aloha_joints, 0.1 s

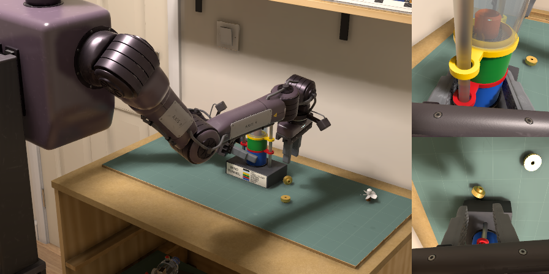R joints 39 -3 13 60 -14 -92 -89, 660 -217 110, 12 16 -98, -99 -7 -14, 32. L joints 60 6 -112 35 17 32 -101, 656 -101 79, 34 -89 -31, -93 -36 0, 54. Torso joints 865. Base. Camera -756 -1176 910, 68 61 -40, 67 -74 0
[1.047, 0.097, -1.948, 0.606, 0.301, 0.560, -1.760, 0.49, 0.677, -0.060, 0.224, 1.055, -0.241, -1.607, -1.558, 0.29, 0.865, 0.000, 0.000, 0.000]

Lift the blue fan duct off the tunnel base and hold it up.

[1.047, 0.097, -1.947, 0.606, 0.301, 0.559, -1.759, 0.41, 0.686, -0.073, 0.257, 0.996, -0.116, -1.557, -1.411, 0.29, 0.865, 0.000, 0.000, 0.000]
